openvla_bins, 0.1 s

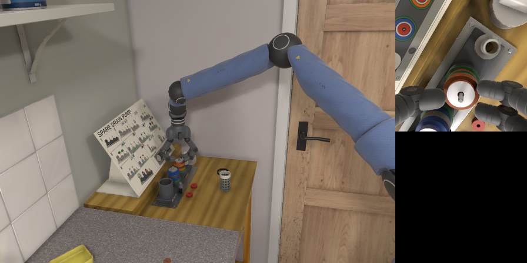R -84 130 1460, 1 92 39, 97 -10 22, 34, tips 0 -29 159, 15 28 160, -15 27 160. Base. Camera 795, -4 -91 -40

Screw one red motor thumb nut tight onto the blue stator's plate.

129 123 120 129 141 133 57 128 128 128 128 128 128 128 128 128 128 128 128
